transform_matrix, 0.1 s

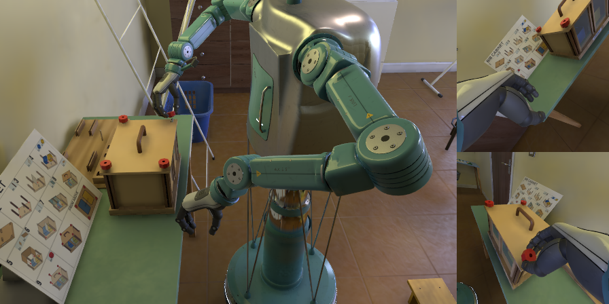R 375 -242 941, -15 39 -91, 92 38 1, 23, tips 15 28 124, 24 67 125, 7 66 125. L 351 320 934, 0 1 -100, -91 42 1, 34, tips 15 -22 124, 24 -71 125, 6 -71 126. Base. Camera 420 961 1597, -17 -80 -57, -98 21 -1
right matrix: -0.350 0.925 -0.149 0.375 0.839 0.381 0.388 -0.242 0.416 0.011 -0.910 0.941; gripper: 0.023; thumb: 0.015 0.028 0.124; index: 0.024 0.067 0.125; middle: 0.007 0.066 0.125
left matrix: -0.421 -0.907 -0.004 0.351 -0.907 0.421 0.006 0.320 -0.004 0.006 -1.000 0.934; gripper: 0.034; thumb: 0.015 -0.022 0.124; index: 0.024 -0.071 0.125; middle: 0.006 -0.071 0.126
base: 0.000 0.000 0.000

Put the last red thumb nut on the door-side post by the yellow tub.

right matrix: -0.350 0.925 -0.149 0.375 0.839 0.380 0.388 -0.240 0.416 0.011 -0.909 0.937; gripper: 0.009; thumb: 0.017 0.044 0.119; index: 0.023 0.059 0.123; middle: 0.006 0.057 0.122
left matrix: -0.421 -0.907 -0.004 0.351 -0.907 0.421 0.006 0.320 -0.004 0.007 -1.000 0.933; gripper: 0.033; index: 0.024 -0.070 0.126
